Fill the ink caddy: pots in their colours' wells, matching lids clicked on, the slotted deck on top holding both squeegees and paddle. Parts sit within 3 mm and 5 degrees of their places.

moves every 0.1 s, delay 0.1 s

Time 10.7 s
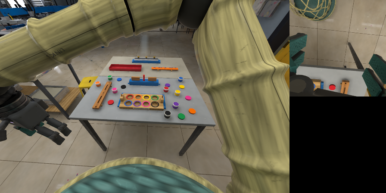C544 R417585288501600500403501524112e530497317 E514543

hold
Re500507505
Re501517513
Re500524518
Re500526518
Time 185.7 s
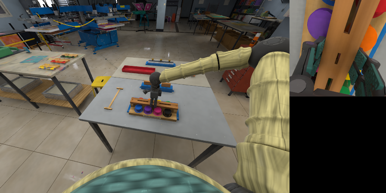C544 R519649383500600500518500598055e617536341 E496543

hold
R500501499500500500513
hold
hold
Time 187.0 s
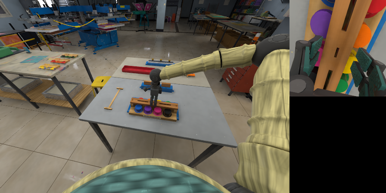C544 R518642385500600500518500598068e618533340 E496543

R495492545
R494493549
R494494550
R494495551
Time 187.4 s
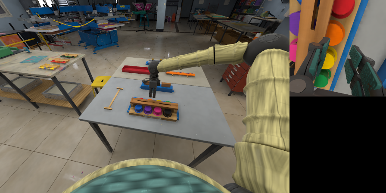C544 R516637402500600499518501598042e612534344 E496543

R494496551501501500500
R494496551
R493497551
R493498551
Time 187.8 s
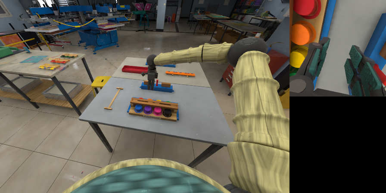C544 R514635424500600499519501598042e601538350 E496543

R494499551
R494499550
R495501546
R496505535
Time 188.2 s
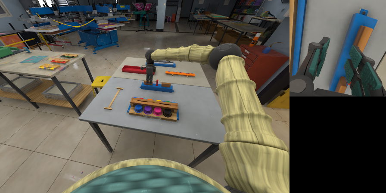C544 R511635446500600499519501598042e586546357 E496543

R497506525
R498504512
R499501503
hold
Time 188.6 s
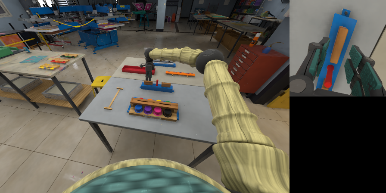C544 R510637457500600499519501598042e577552360 E496543

hold
R499507501
R499515501500499500500
R499523500
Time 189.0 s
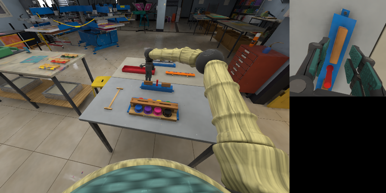C544 R510638457500600500519500598042e577553361 E496543

R500525500
R500522500
R500517500
R499508500
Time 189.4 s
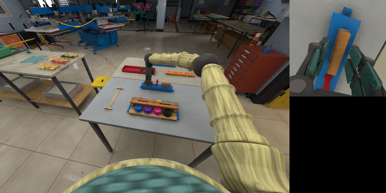C544 R510648457500600500518500598042e576558362 E496543

hold
R500499499
R500500499500500500470
R500500500
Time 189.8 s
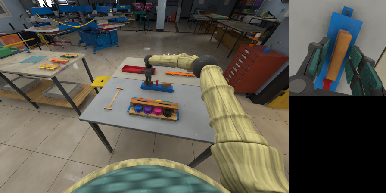C544 R510650457500600500518500598042e576559362 E496543

hold
hold
hold
hold
hold
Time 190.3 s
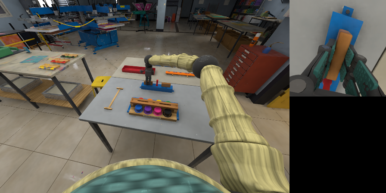C544 R510650457500600500518500598019e576559362 E496543

R500500500500500500490
hold
hold
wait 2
R499486500
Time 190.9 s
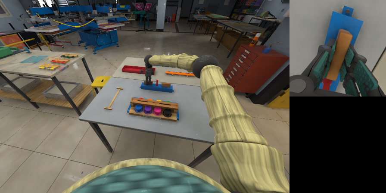C544 R510650457500600500518500598019e576559362 E496543

R499474498
R498472488
R496480474
R494484461
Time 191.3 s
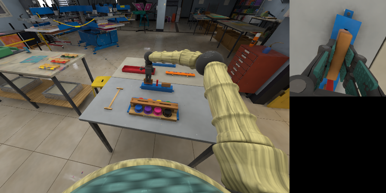C544 R509641454500600500518500598019e578554361 E496543

R493485450
R491486445
R491488444
R491490444
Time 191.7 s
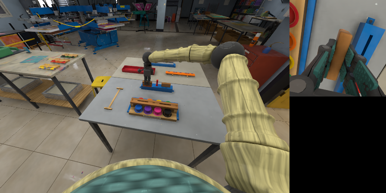C544 R506635433500600501518499598019e590543356 E496543

R492491444
R492491444
R491491444
R491493445
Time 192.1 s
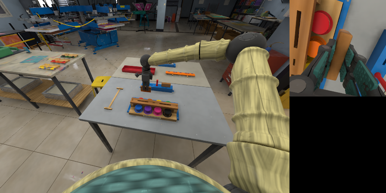C544 R503631409500600501518499598019e598534350 E496543

R491496447
R493499458
R495503470
R497503485
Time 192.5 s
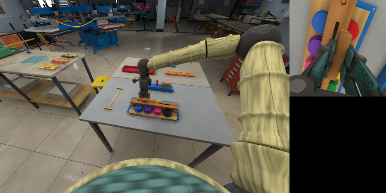C544 R500630390500600501518499598019e602528346 E496543

hold
hold
hold
R496503501
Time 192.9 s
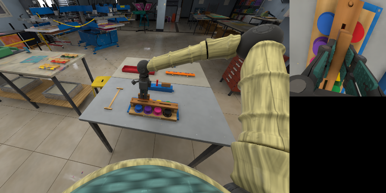C544 R499631387500600500518500598019e603527345 E496543

R492508502
R493513501
R497516500
R500517500
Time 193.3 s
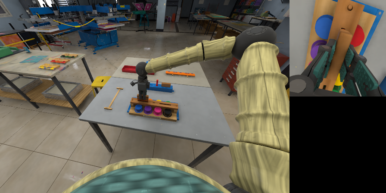C544 R497635388500600500518500598019e600529347 E496543

R501516500
R500509500
hold
hold
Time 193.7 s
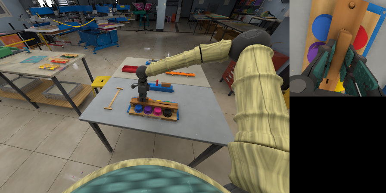C544 R497640388500600500518500598019e599531348 E496543

R499501499500500500515
hold
hold
hold
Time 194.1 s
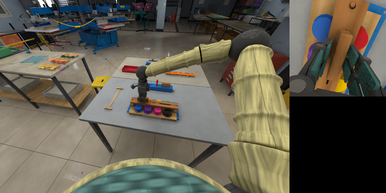C544 R497640387500600500518500598034e599532349 E496543

R500499500
hold
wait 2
R500487500
R500474500
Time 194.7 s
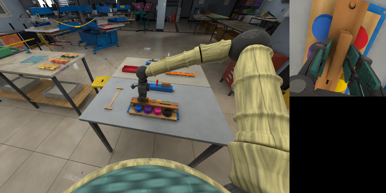C544 R497640387500600500518500598034e599532348 E496543

R502471503
R507478507500500500508
R518486519
R528492531
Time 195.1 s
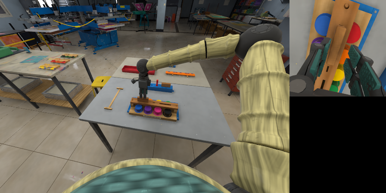C544 R499629390500600500518500598042e602527346 E496543

R534497537
R535500538
R535502538
R535503538
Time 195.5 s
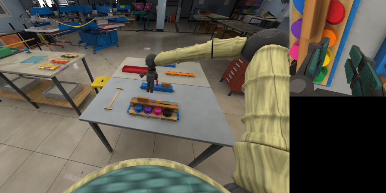C544 R514628406500600500518501598042e609530344 E496543

R536504539
R535504539
R535504538
R534505538
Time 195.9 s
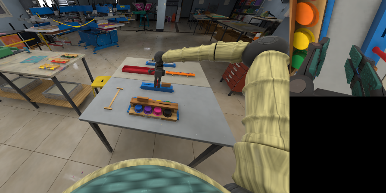C544 R529629422499600499518501598042e613535344 E496543

R535506538
R534507538
R534509537
R530509534
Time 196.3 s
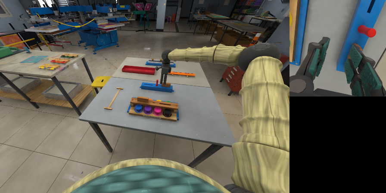C544 R544632439499600499518501598042e614542345 E496543

R524510527
R515509518
R507506508
hold
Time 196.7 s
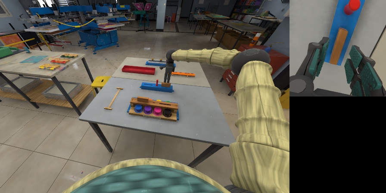C544 R554637449499600499518501598042e612548348 E496543

hold
hold
hold
hold
R499506499
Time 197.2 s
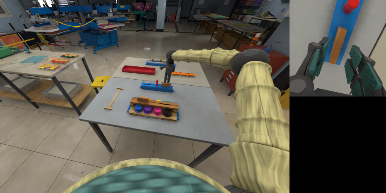C544 R554637449500600500518500598042e612548348 E496543

R498514499
R498523499
R499526500
R500522500
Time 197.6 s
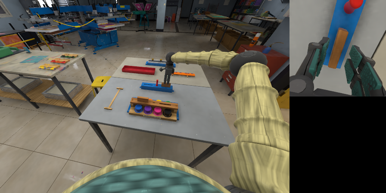C544 R554642449500600500518500598042e611550349 E496543

R500516499
R499508499
R499502500
hold
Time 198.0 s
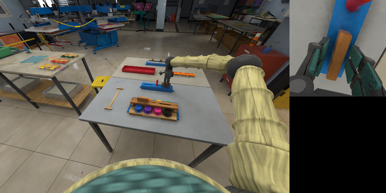C544 R554650449500600500518500598042e611554350 E496543

R500499500500500500469
hold
hold
hold
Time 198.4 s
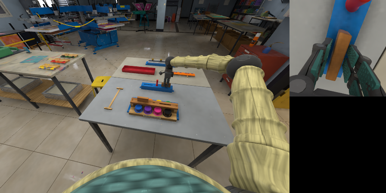C544 R554650449500600500518500598021e611554350 E496543

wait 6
R499499499
hold
hold
hold
R499486499
R499474497
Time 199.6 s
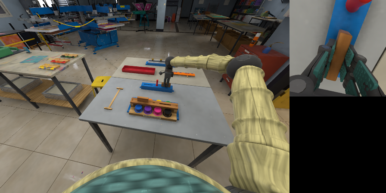C544 R554650449500600500518500598019e611554350 E496543

R498473488
R496481475
R494484462
R492485451
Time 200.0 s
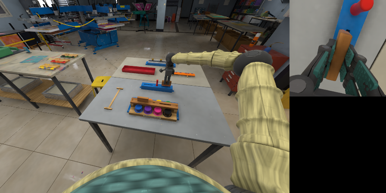C544 R553640444500600500518500598019e615548346 E496543

R491486445
R491488444
R491490445
R491491445
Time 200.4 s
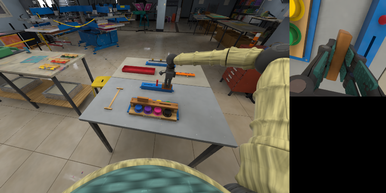C544 R550634422500600501518499598019e627539337 E496543

R492491444
R492492443
R491493445
R491496448
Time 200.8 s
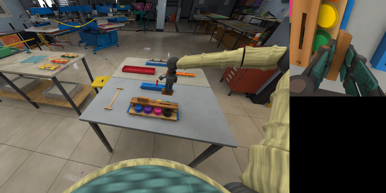C544 R546631398500600501518499598019e636534327 E496543

R493500458
R495503471
R497503485
hold
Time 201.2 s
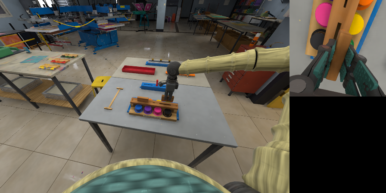C544 R543630380500600501518499598019e641532322 E496543

hold
hold
R495504500
R491508500
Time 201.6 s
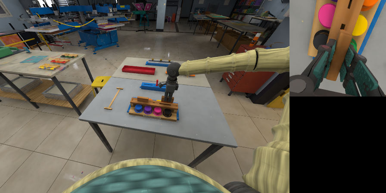C544 R543631379500600500518500598019e641532321 E496543

R493513500
R497515500
R500516499
R500515500
